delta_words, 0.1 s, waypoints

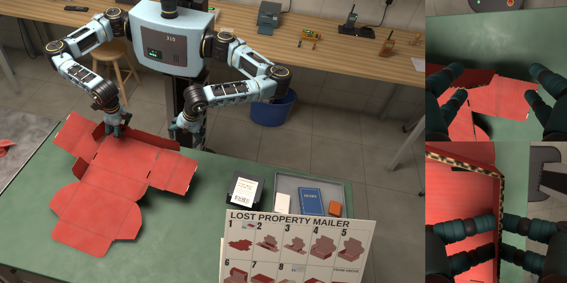R -313 918 883, 6 99 15, 32 -16 93, 0, tips 19 -5 107, 19 7 108, -19 6 108, -19 -6 107. L -60 869 813, -18 97 17, 94 22 -26, 72, tips 19 44 131, 19 -44 131, -19 -44 131, -19 44 131. Base. Camera 1882, 3 74 67, 100 -5 0

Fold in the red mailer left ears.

R right 0 tipaway 0t500509494i500484485m500485485r500514489 L right 5 down 30 away 10 ccw 1 tipleft 2 open 1t500499500i500500500m500500500r500500500 B500500500
